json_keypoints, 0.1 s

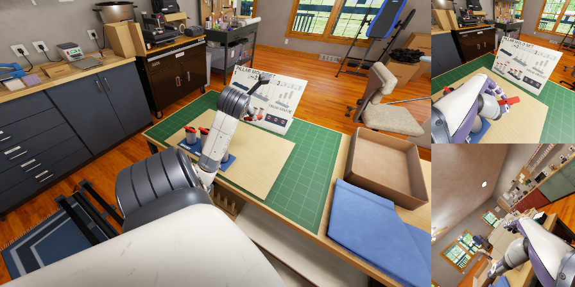R 472 -401 317, 60 80 3, 78 -59 18, 96, tips 15 -12 123, 21 106 124, 4 106 125, -13 107 122, -28 104 102. L 437 502 257, 64 -6 -77, -10 -100 0, 3, tips 15 -34 124, 16 -58 125, 7 -45 62, -10 -42 56, -22 -42 51. Base. Head 65 44. Camera 85 75 626, 30 65 -69, 91 -42 0
{"right": {"points": [399.5, -497.0, 313.0, 426.2, -366.6, 306.0, 517.0, -435.6, 327.4], "thumb": [14.9, -12.0, 123.1], "index": [21.1, 105.6, 124.2], "middle": [3.9, 106.3, 125.3], "ring": [-12.5, 106.7, 121.6], "little": [-28.1, 104.4, 102.2]}, "left": {"points": [360.6, 509.8, 349.6, 436.0, 490.6, 257.5, 438.3, 513.4, 257.5], "thumb": [15.0, -33.9, 124.3], "index": [15.7, -58.5, 125.3], "middle": [6.8, -45.3, 62.4], "ring": [-10.5, -42.2, 55.9], "little": [-22.0, -41.8, 50.9]}, "base": [0.0, 0.0, 0.000], "head": [1.140, 0.766]}

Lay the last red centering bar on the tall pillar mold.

{"right": {"points": [399.4, -497.0, 313.1, 426.1, -366.6, 306.0, 516.8, -435.6, 327.5]}, "left": {"points": [342.3, 530.5, 375.1, 414.8, 500.8, 283.6, 419.9, 520.1, 283.5], "thumb": [16.1, -41.8, 122.2], "index": [16.8, -51.2, 123.0], "middle": [6.8, -45.4, 62.4], "ring": [-10.7, -42.4, 55.7], "little": [-21.6, -41.8, 50.8]}, "base": [0.1, 0.0, 0.000]}
